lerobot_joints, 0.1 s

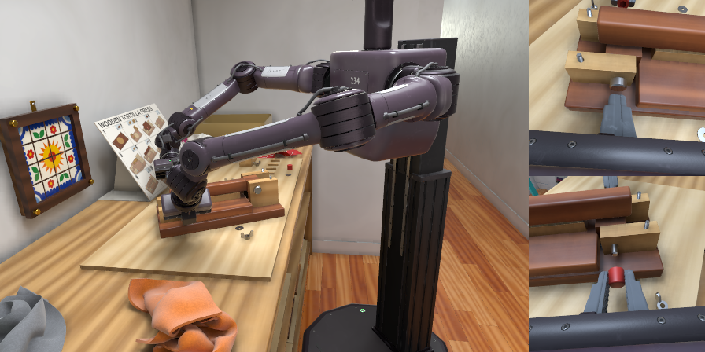R joints 98 50 -130 70 -14 60 -124, 588 -222 881, 2 82 -57, 100 -3 0, 19. L joints 89 24 -106 70 -37 33 57, 594 -29 875, -2 -70 -71, -100 3 0, 0. Torso joints 675. Base. Camera 690 861 1279, -32 -89 -32, -94 35 -4
{"right_j1.pos": 97.8, "right_j2.pos": 49.6, "right_j3.pos": -130.1, "right_j4.pos": 70.5, "right_j5.pos": -13.7, "right_j6.pos": 60.4, "right_j7.pos": -123.9, "right_grip.pos": 17, "left_j1.pos": 88.8, "left_j2.pos": 24.0, "left_j3.pos": -106.2, "left_j4.pos": 69.9, "left_j5.pos": -37.1, "left_j6.pos": 33.5, "left_j7.pos": 57.5, "left_grip.pos": 0, "t1.pos": 675.1, "forward.pos": 0.0, "left.pos": 0.0, "turn_left.pos": 0.0}

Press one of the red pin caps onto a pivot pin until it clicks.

{"right_j1.pos": 97.1, "right_j2.pos": 49.1, "right_j3.pos": -129.3, "right_j4.pos": 71.2, "right_j5.pos": -13.3, "right_j6.pos": 58.8, "right_j7.pos": -123.4, "right_grip.pos": 0, "left_j1.pos": 88.8, "left_j2.pos": 23.9, "left_j3.pos": -106.2, "left_j4.pos": 69.9, "left_j5.pos": -37.2, "left_j6.pos": 33.5, "left_j7.pos": 57.5, "left_grip.pos": 0, "t1.pos": 675.1, "forward.pos": 0.0, "left.pos": 0.0, "turn_left.pos": 0.0}
